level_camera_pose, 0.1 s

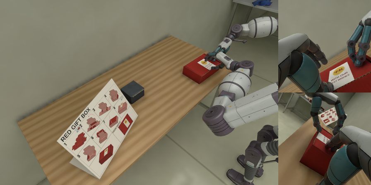R 583 856 1164, -34 91 -23, -69 -41 -60, 119, tips 21 -12 152, 30 127 154, 6 128 154. L 486 801 1039, -41 76 49, 49 65 -58, 50, tips 22 -23 153, 30 -94 155, 5 -94 155. Base. Camera 1697, -3 72 69, 100 4 0
R646714541466591477431459440119t500500500i500500500m500500500 L622700510459576549549565442050t500500500i500500500m500500500 B500500500

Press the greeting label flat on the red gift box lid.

R646714541466591478431460440118i500499500m499497501 L622701510459576550549565442050
